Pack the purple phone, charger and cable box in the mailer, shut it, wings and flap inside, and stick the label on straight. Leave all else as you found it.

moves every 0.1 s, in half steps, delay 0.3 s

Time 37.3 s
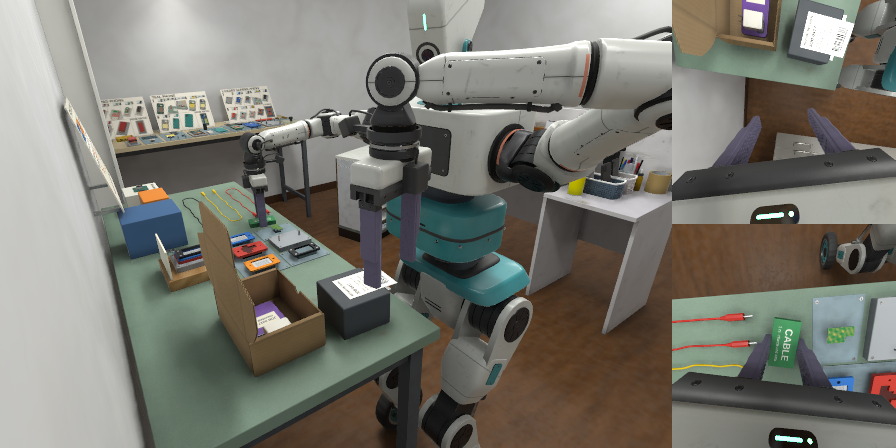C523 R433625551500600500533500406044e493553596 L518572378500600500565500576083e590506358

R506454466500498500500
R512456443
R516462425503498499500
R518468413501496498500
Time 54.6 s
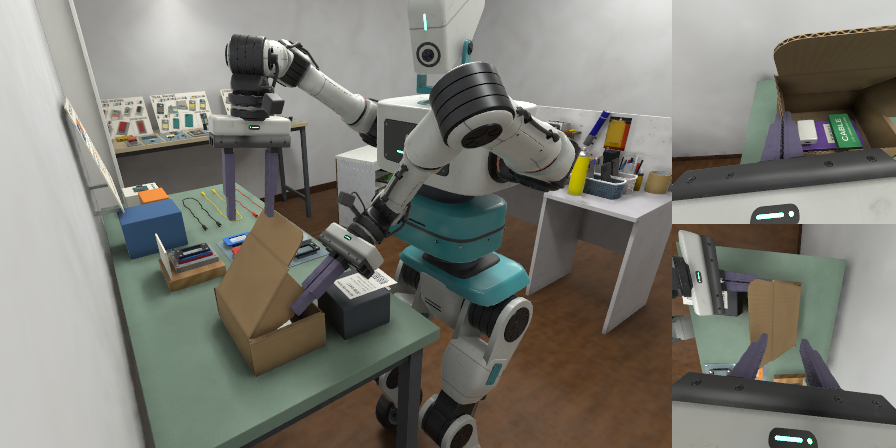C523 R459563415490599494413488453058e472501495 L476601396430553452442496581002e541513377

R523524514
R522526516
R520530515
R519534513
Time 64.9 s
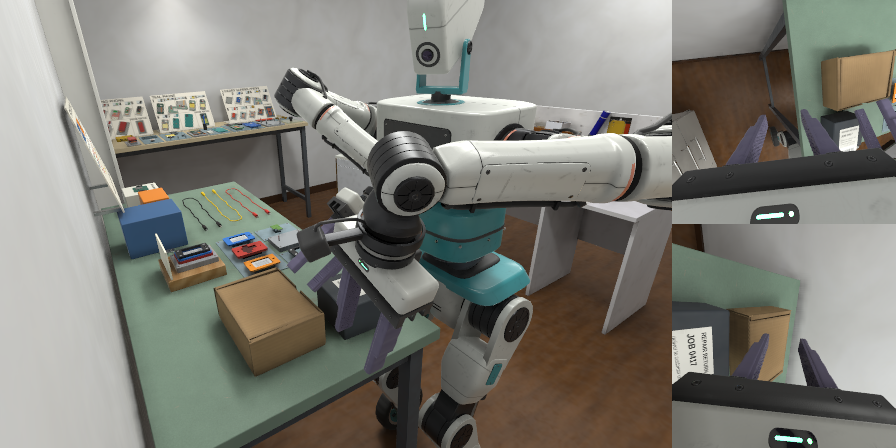C523 R480590405427556460451417473053e479515474 L504586354484595525449470581060e589526350

L502500501 B477500499
B463500499
B451500498
B444500498
R502498501 B441500498
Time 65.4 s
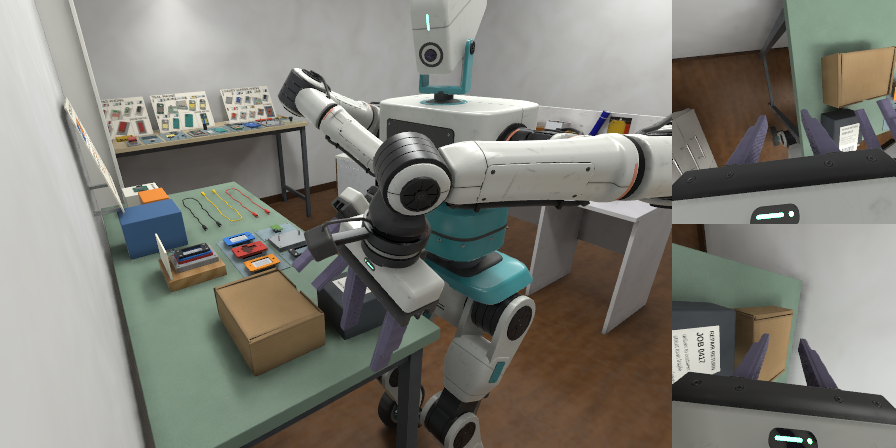C523 R483591407427556460451417473053e483515476 L507587356484595525449470581060e592526353

B442500499
B446500499
B454500499
B466500499
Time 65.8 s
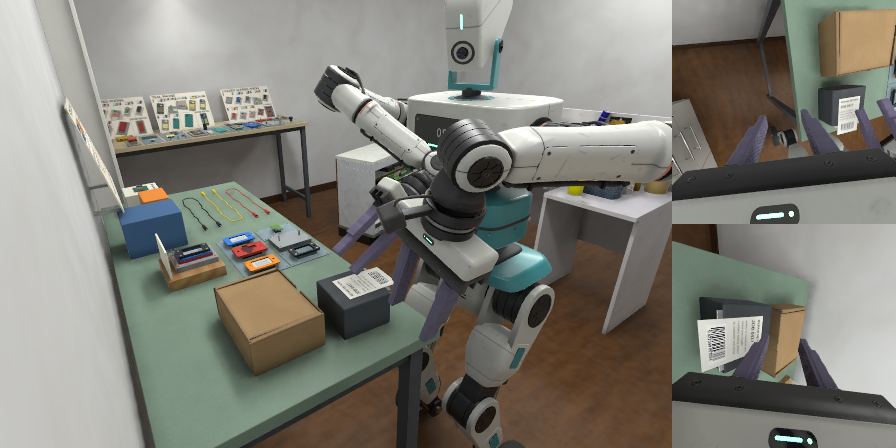C523 R503590421427556461451417473053e503515490 L527586370484595525450470581060e611526365

B480500499
hold
hold
hold
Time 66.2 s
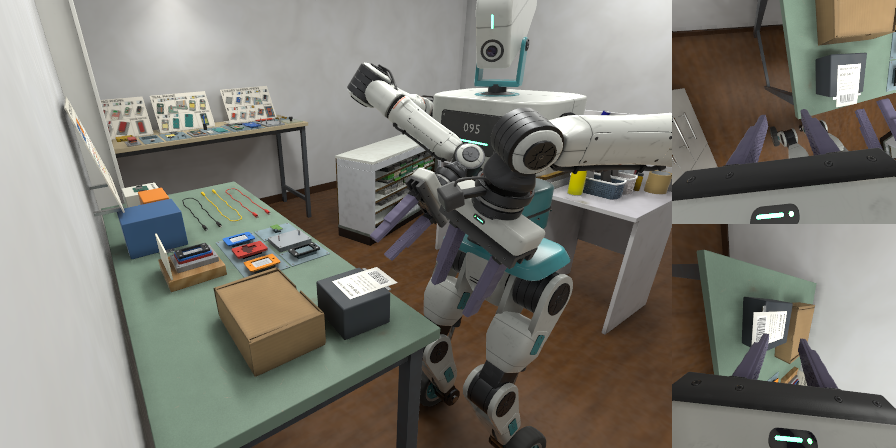C523 R521590432427555461451417474053e520515501 L544586382484595525450470581060e629526376

hold
hold
hold
hold
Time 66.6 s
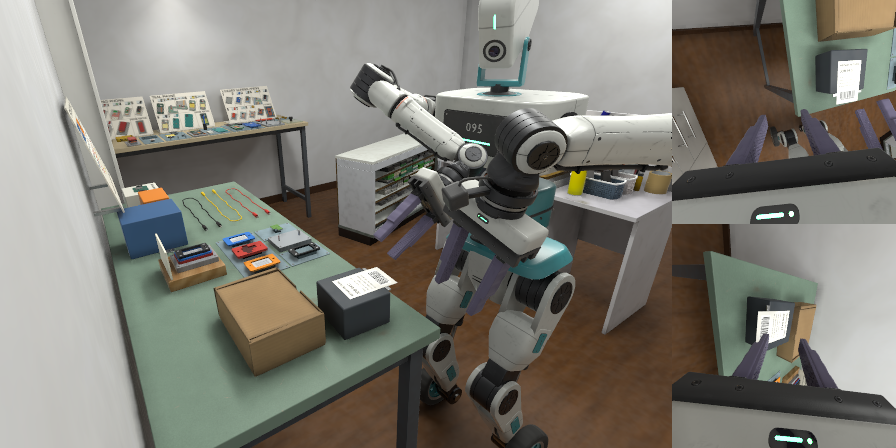C523 R521590433427556461451417474053e522515502 L545586382484595525450470581060e630526377

R502512501
R504524499
R503540497
R502550494500498500500
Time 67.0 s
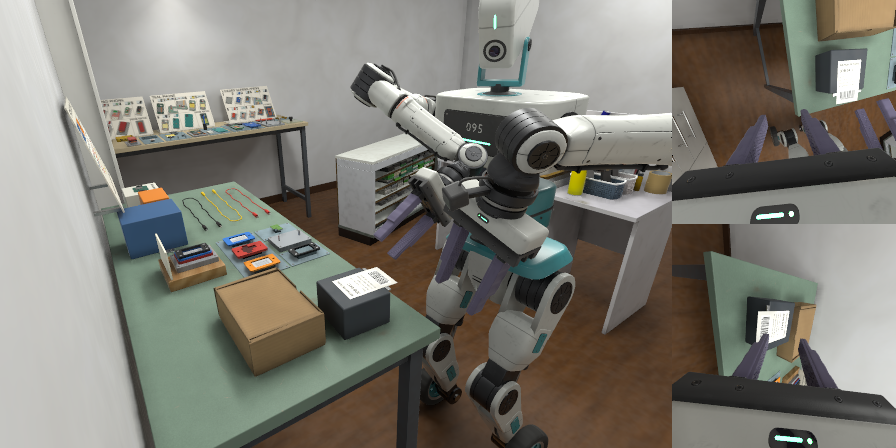C523 R522590433427556461451417474053e522515502 L545586382484595525450470581060e630526377

R494544492
R485532488
R481524489
R482516490
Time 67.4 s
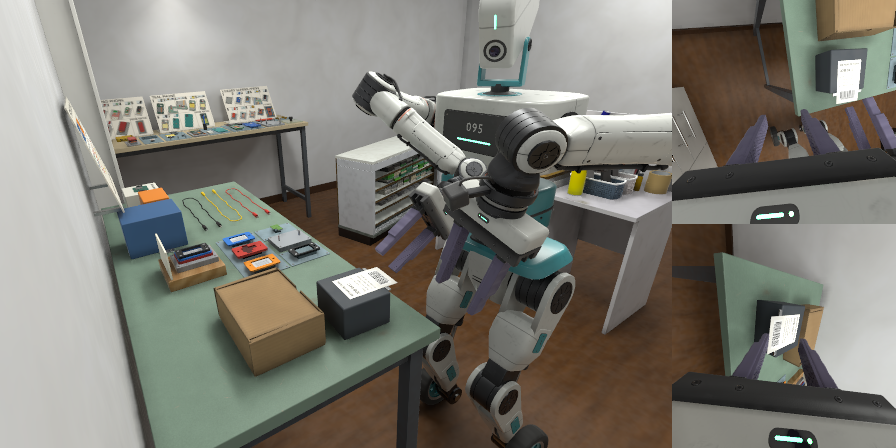C523 R522599432427556460451417473053e522520499 L545586382484595525450470581060e630526377

hold
R498502499
R500500500
R500500500500500500460
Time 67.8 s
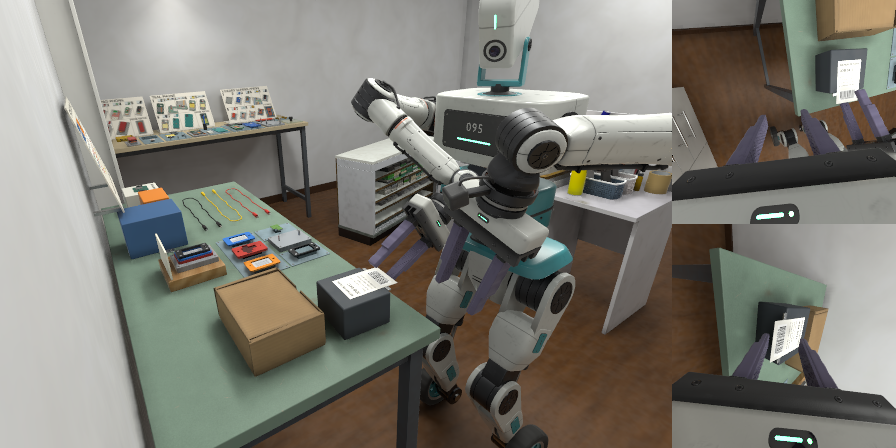C523 R518604430427556460451417473053e522524498 L545586382484595525450470581060e630526377

R500500500500500500460
R500500500500500500460
hold
R500500500500500500460
R500500500500500500478
hold
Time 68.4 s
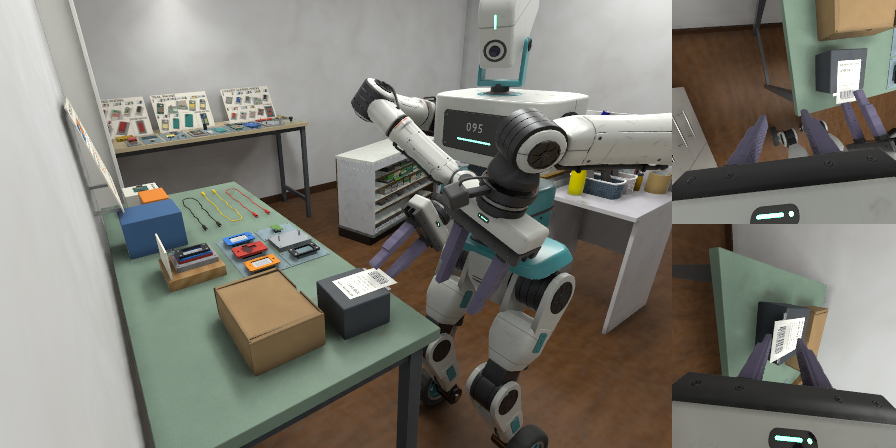C523 R518604430427556460451417473033e522524498 L545586382484595525450470581060e630526377

hold
hold
hold
hold
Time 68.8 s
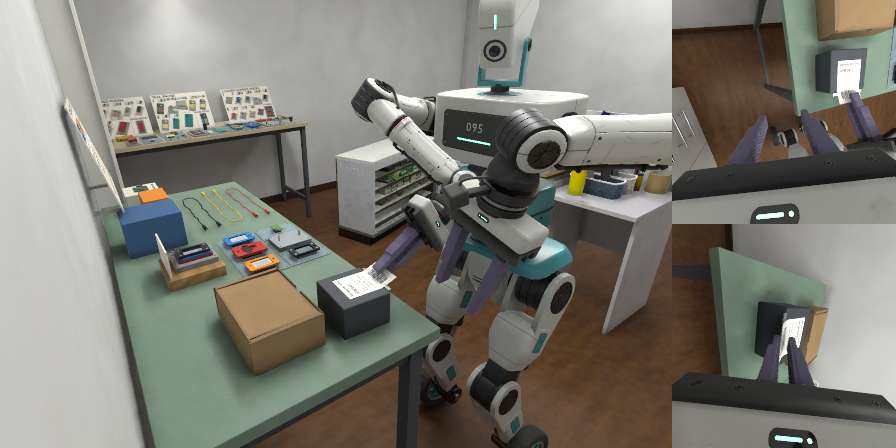C523 R518604430427556460451417473006e521524498 L545586382484595525450470581060e630526377

hold
R500492500
R496480499
R489470494
R482468490
R477468488
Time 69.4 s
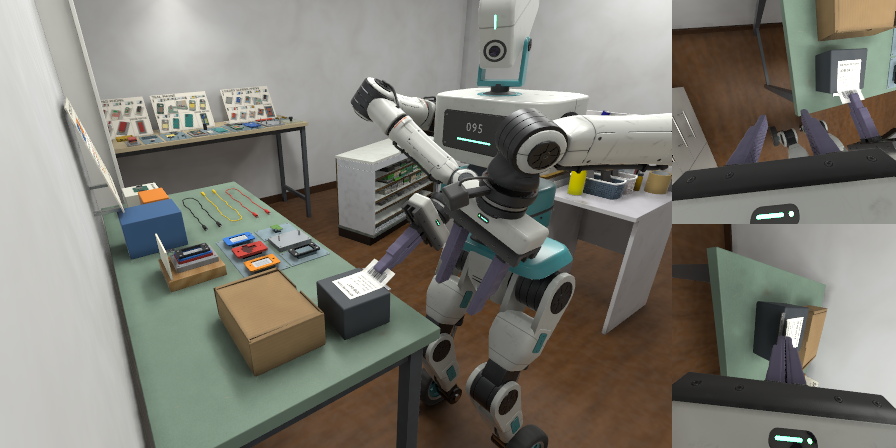C523 R518602430427556460451417473000e521523498 L545586382484595525450470581060e630526377

R477470488
R481464489
R482460490
R472456488501500498500
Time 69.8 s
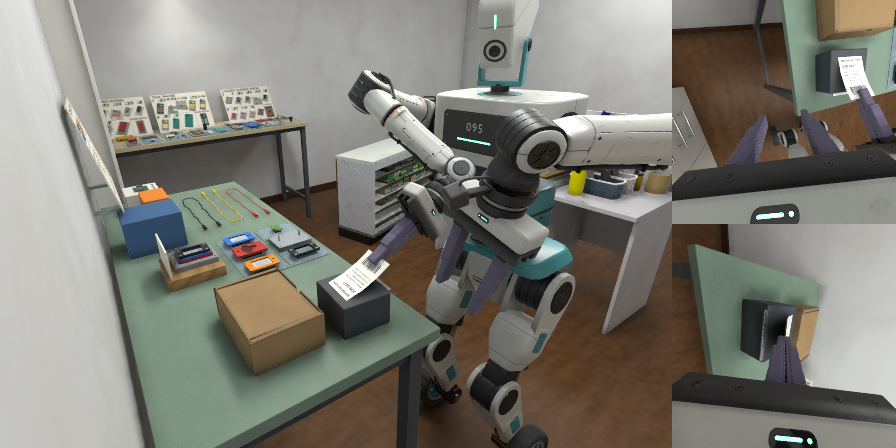C523 R514595428427556460451417473000e520520501 L545586382484595525450470581060e630526377

R455456484501498496500
R431472480502496494500
R409490477505496493500
R401500474505496491500
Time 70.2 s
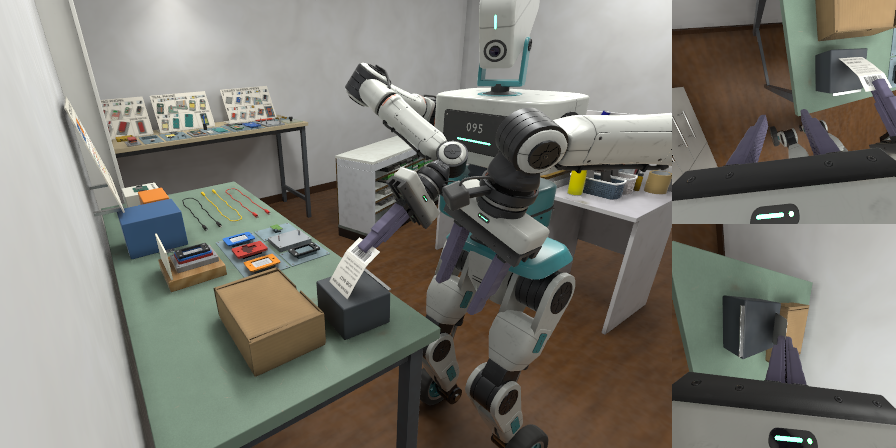C523 R509587425428557461450418473000e518515505 L545586382484595525450470581060e630526377

R399498473506496489500
R400498476506496489500e482516515
R401498474505496491500
R407500476505496493500
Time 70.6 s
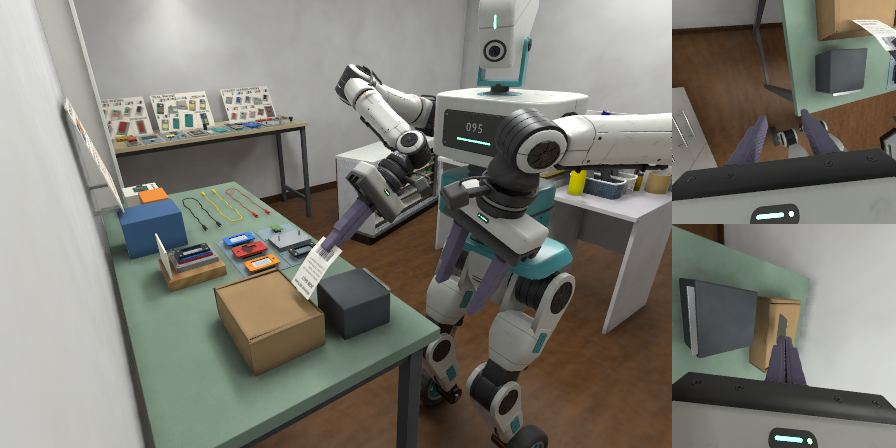C523 R489584420432562461446422468000e512516512 L545586382484595525450470581060e630526377

R418500480503496492500
R442500484502496494500
R465498490501498496500
R485498495
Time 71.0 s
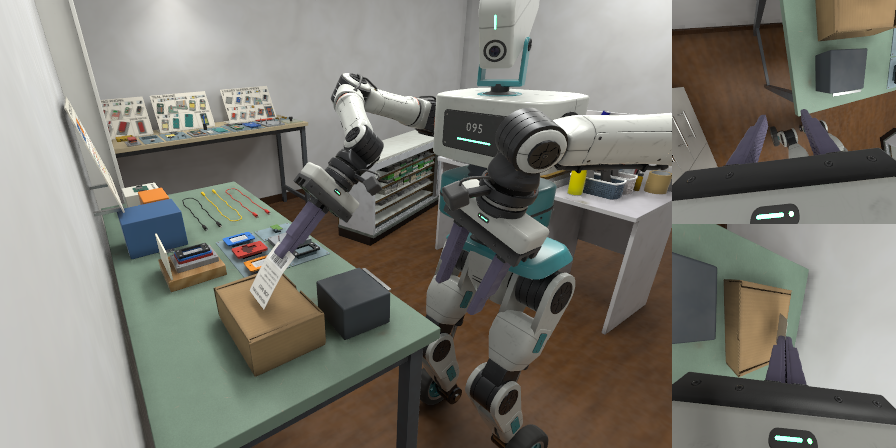C523 R467584415438569462442427464000e509521514 L545586382484595525450470581060e630526377

hold
hold
hold
R500510500
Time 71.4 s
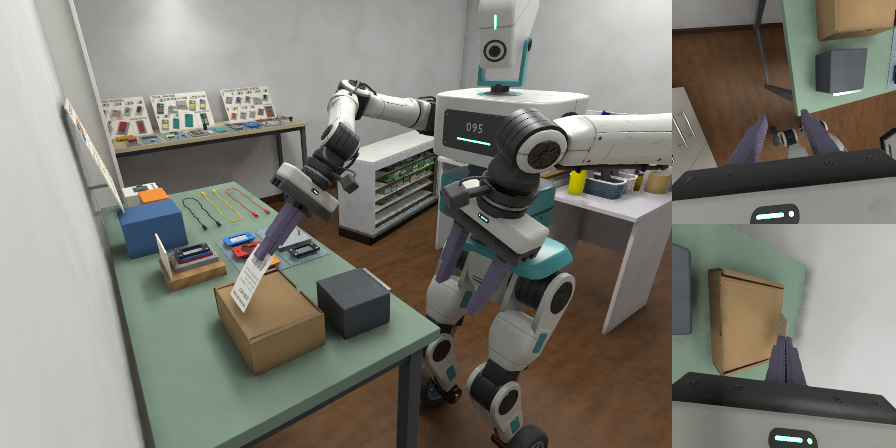C523 R461583413441571462440430462000e509525512 L545586382484595525450470581060e630526377

R501520503
R507528505
R512528508
R517528512
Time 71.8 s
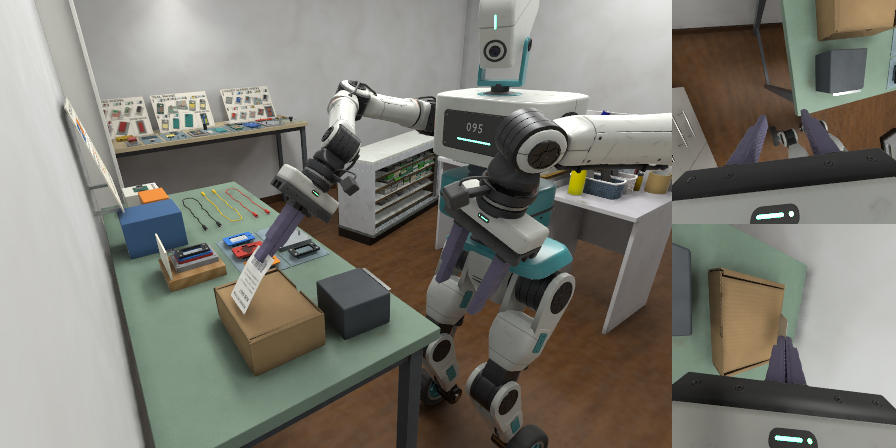C523 R461585413440571462440429462000e509525512 L545586382484595525450470581060e630526377

R519526513
R519528513
R516532510
R514534509
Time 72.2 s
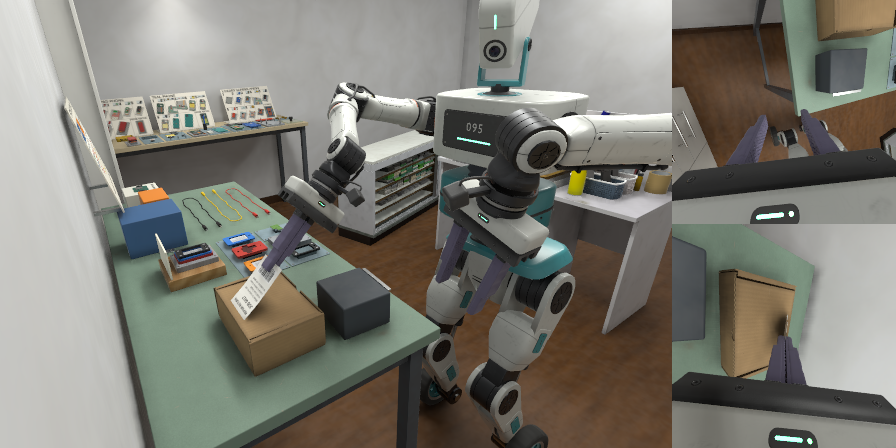C523 R464591415440571462440429462000e507526513 L545586382484595525450470581060e630526377

R511534506
R507532505
R503528503
R502522501
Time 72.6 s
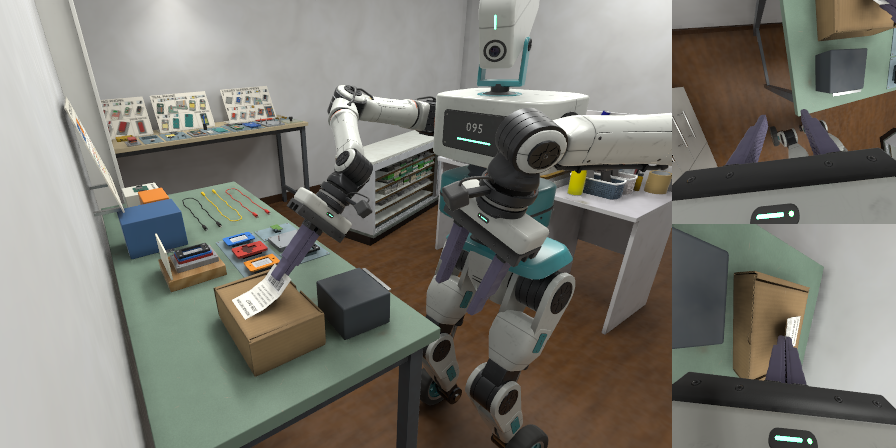C523 R467598417440571462440429462000e506528515 L545586382484595525450470581060e630526377

R502514501
R500506500
R500504500500500500527
hold
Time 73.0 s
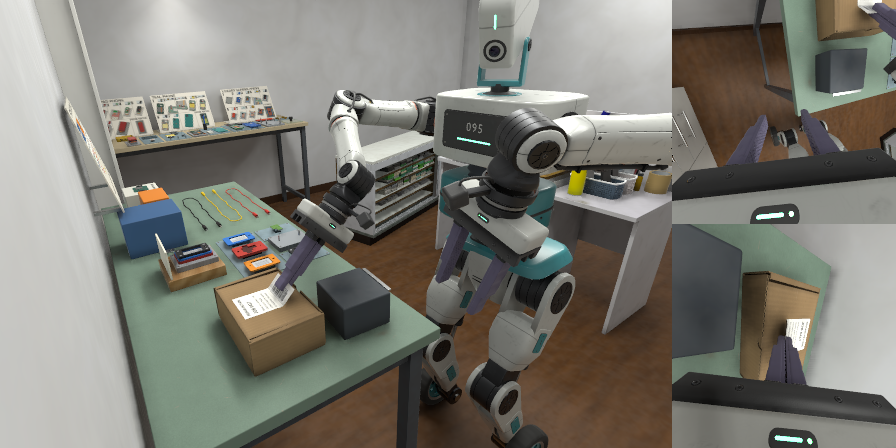C523 R468603417440571462440429462000e506531514 L545586382484595525450470581060e630526377

hold
hold
R502504501
hold
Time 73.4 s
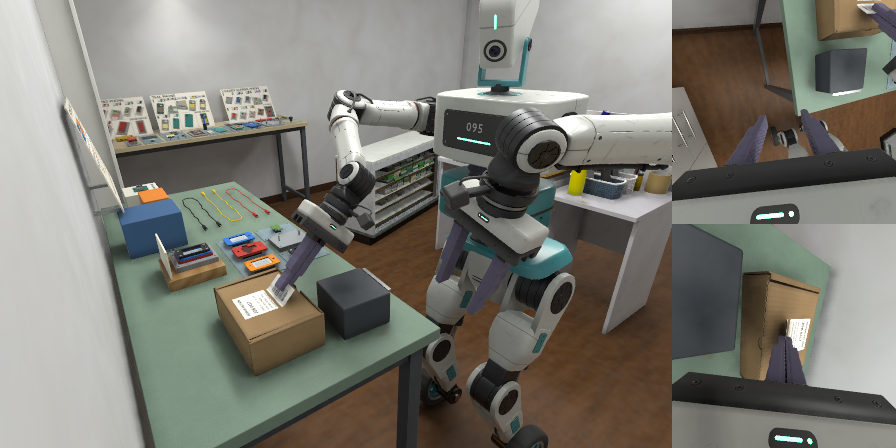C523 R468604418440570462441429463010e506531514 L545586382484595525450470581060e630526377

R504508501
R500504500
R498502499
R497498497
R493494495
R493492495
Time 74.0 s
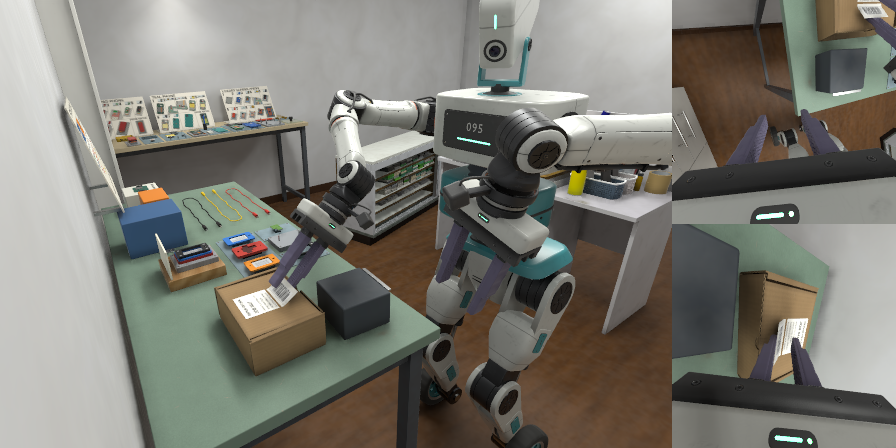C523 R467603417440570461441428463026e506531514 L545586382484595525450470581060e630526377

R497494497
R506496502
R514498509
R521498514e499484508
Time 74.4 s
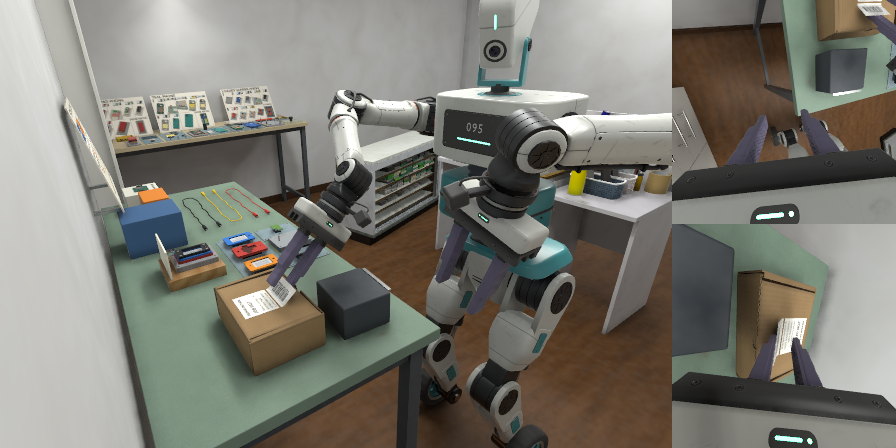C523 R466602417440571462440429462027e506531514 L545586382484595525450470581060e630526377

R524500517
R524500517
R519500513
hold
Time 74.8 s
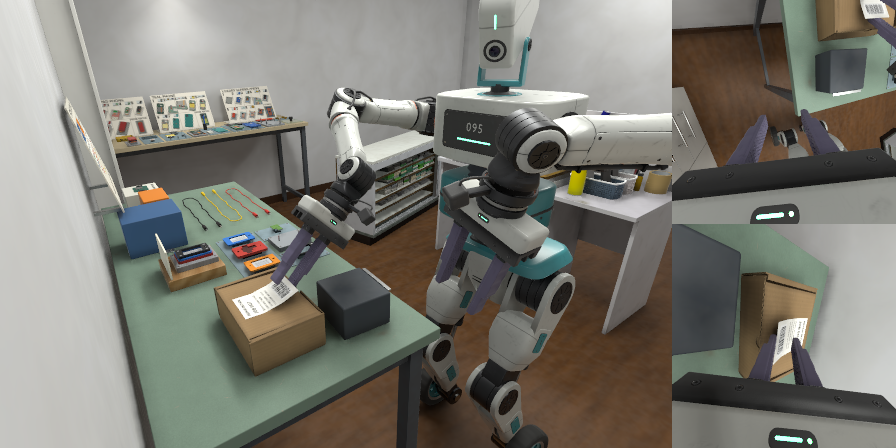C523 R469601418440570462441429462027e506529515 L545586382484595525450470581060e630526377

R502500501
hold
hold
R500490500
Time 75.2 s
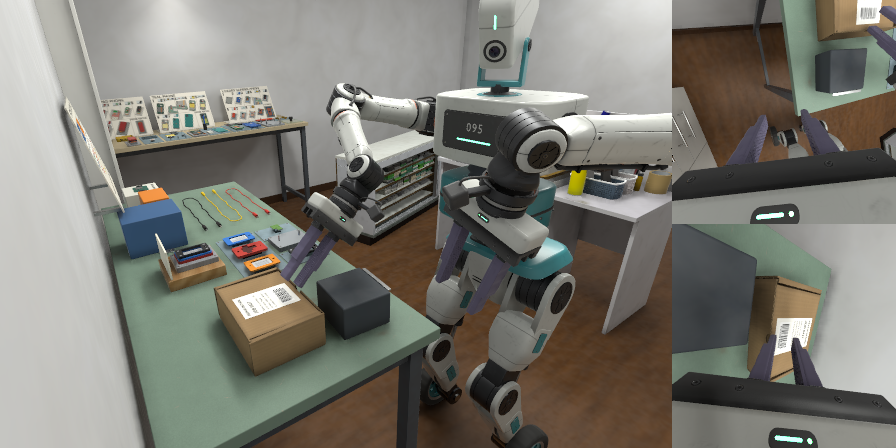C523 R473601421440570462440429463027e505527516 L545586382484595525450470581060e630526377

R498482499500500500473
R488488492495500507500
R477498486490500516500
R476512483490500518500
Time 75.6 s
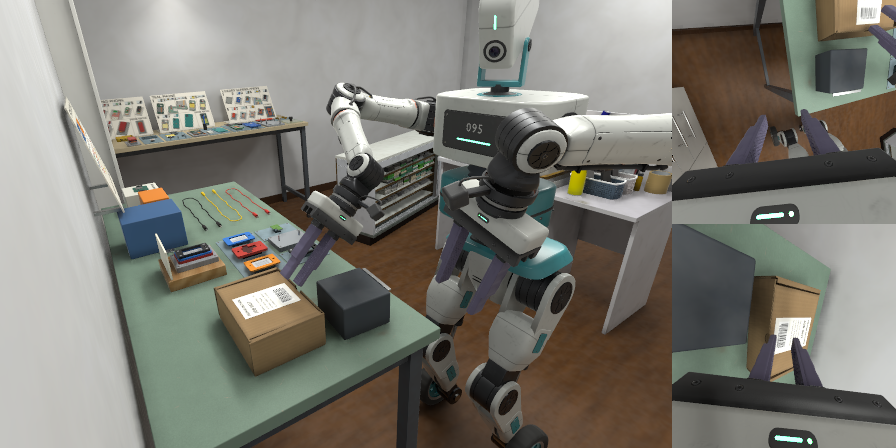C523 R473600421440570462440429463027e505527516 L545586382484595525450470581060e630526377

R480522485491500514500
R488526492495500509500
R494526498
R498524499
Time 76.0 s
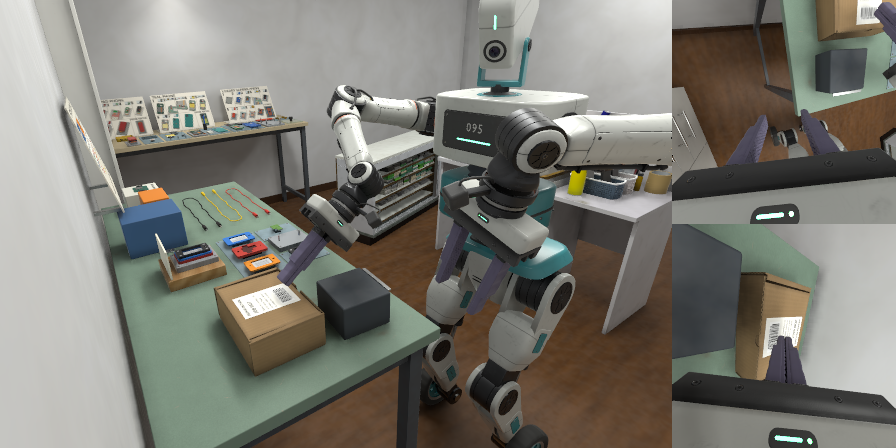C523 R468600418434562458448421467000e506528515 L545586382484595525450470581060e630526377

R500518500
R500514500500500500500
R500512500
R500506500
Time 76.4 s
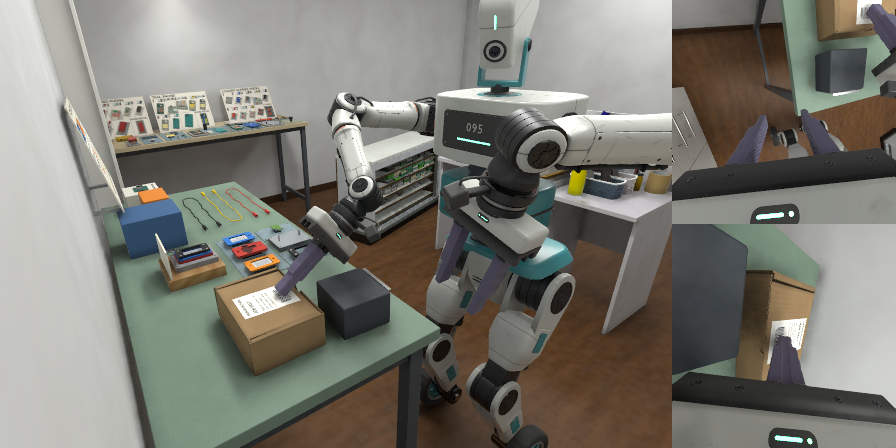C523 R467605417432559457450419469000e506533513 L545586382484595525450470581060e630526377

R498496499
R491484495
R481476487
R472484482
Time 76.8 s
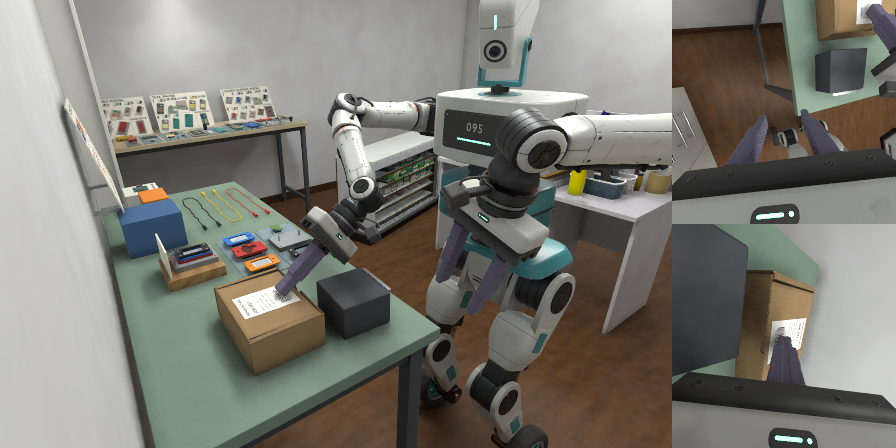C523 R467605417431558457451419469000e506533513 L545586382484595525450470581060e630526377

R467498478
R476514485
R490520492
R499520497
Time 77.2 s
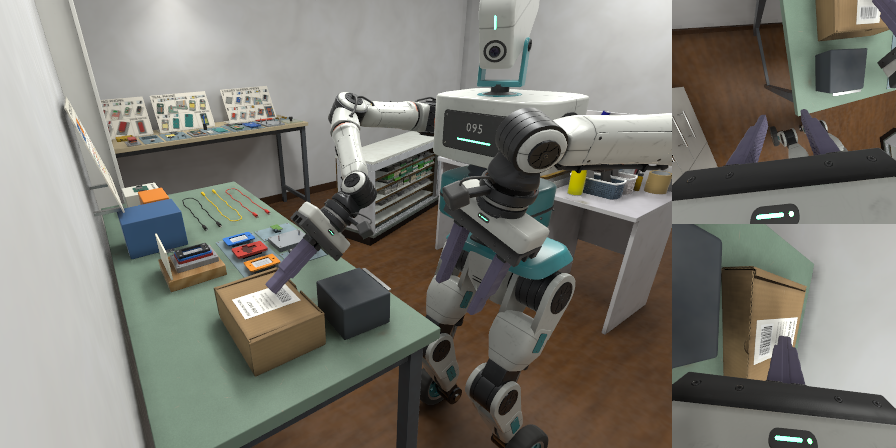C523 R462601414432559457450419468000e506532513 L545586382484595525450470581060e630526377

R500516500
R500514500
R500512500
R500502500e503490499
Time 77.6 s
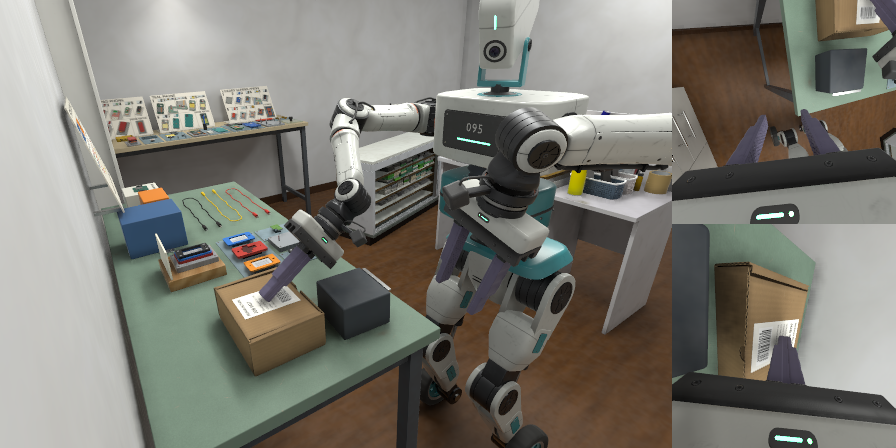C523 R460604412431559457451419469000e507536511 L545586382484595525450470581060e630526377

R496490499
R481482489
R467482480
R467498478
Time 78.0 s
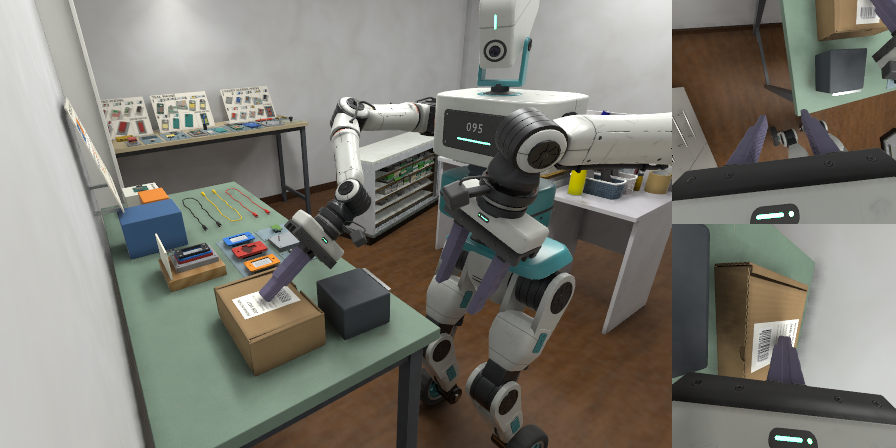C523 R460604412432559457450419469000e507535510 L545586382484595525450470581060e630526377

R478514484
R488520492
R496520499
R500514500
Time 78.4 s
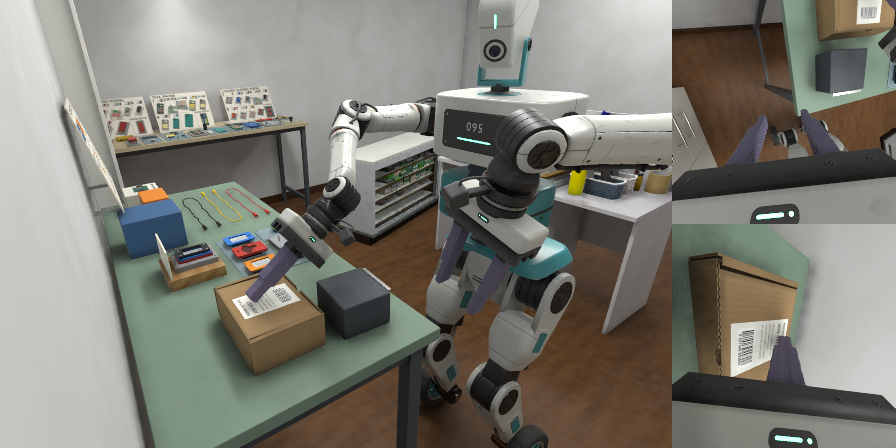C523 R454603408432559457450419468000e509537508 L545586382484595525450470581060e630526377

hold
hold
R500502500
R499488502501498498540
